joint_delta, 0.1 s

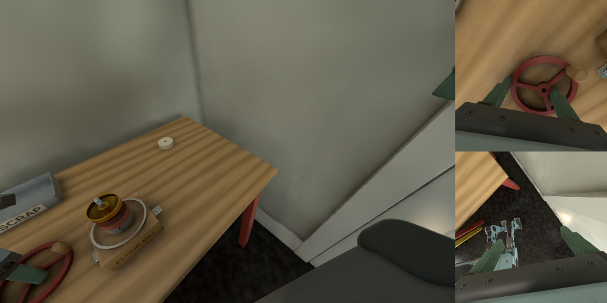R joints 56 131 11 112 -40 104 -156, 299 -399 344, 0 0 -100, 0 -100 0, 110. L joints 132 72 -102 122 -90 85 16, 432 346 14, 0 0 -100, -55 -83 0, 75. Torso joints 303. Base. Camera 223 -30 410, 69 -26 -68, -35 -93 0

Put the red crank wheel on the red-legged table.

L499500499500499499500514 B500500500
